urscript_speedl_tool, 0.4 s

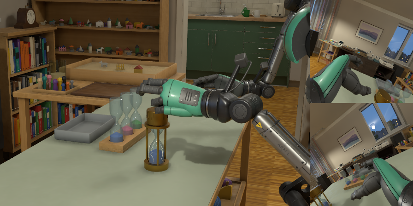R 185 327 1490, -70 20 -68, -70 -37 61, 94, tips 15 -7 124, 21 101 126, 4 102 125, -12 103 122, -28 102 103. L 18 237 1018, -40 32 86, 89 38 27, 79, tips 15 1 124, 24 -93 126, 6 -93 125, -10 -41 66, -22 -39 60. Base. Camera 477, 0 24 97, 100 -1 0

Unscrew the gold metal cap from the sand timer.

speedl(in_tool([0.066, 0.015, 0.223, 0.89, 0.24, -0.96]), a=5) # right
rq_move(2) # right
set_thumb([0.000, 0.000, 0.000]) # right
set_index([0.000, 0.000, 0.000]) # right
set_middle([0.000, 0.000, 0.000]) # right
set_ring([0.000, 0.000, 0.000]) # right
set_little([0.000, 0.000, 0.000]) # right
speedl(in_tool([0.003, -0.026, 0.045, -0.30, -0.15, 0.92]), a=5) # left
rq_move(71) # left
set_thumb([0.000, 0.004, -0.003]) # left
set_index([0.000, -0.001, -0.001]) # left
set_middle([0.000, 0.002, 0.000]) # left
set_ring([0.001, 0.001, 0.000]) # left
set_little([-0.002, 0.000, -0.001]) # left
set_base([0.000, 0.000, 0.000])
